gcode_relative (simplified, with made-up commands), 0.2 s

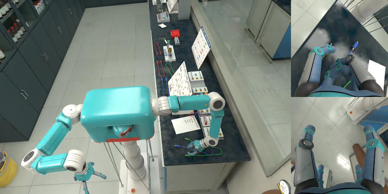R 400 -120 1290, 0 0 -100, 0 100 0, 126, tips 0 -73 123, 72 0 123, 0 72 123, -72 0 123. L 99 454 901, -5 -69 -73, -11 -72 69, 0, tips 0 -17 96, 20 0 123, 0 16 69, -20 0 123. Base. Camera 731 227 2226, -67 -5 -74, 3 100 -8

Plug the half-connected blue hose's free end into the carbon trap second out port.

T2 G91 G1 X-26.4 Y-17.4 Z18.5 A-0.5 B1.4 C-3.8 S0.0
